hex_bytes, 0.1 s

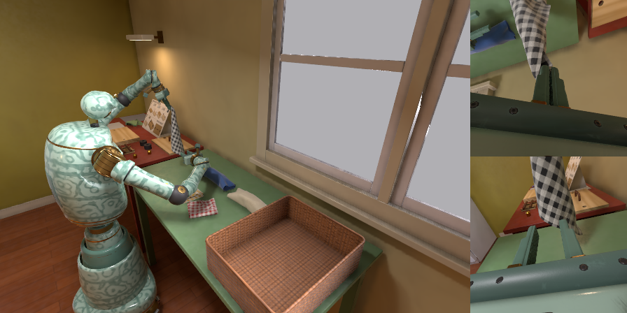R -308 645 1409, -61 4 79, 79 0 61, 32. L -410 393 1549, 33 91 26, -14 -22 96, 2. Base. Camera 819, 0 43 90, 100 0 0

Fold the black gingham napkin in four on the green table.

800800800800800800B4C8037F980281C812722FFF800800800
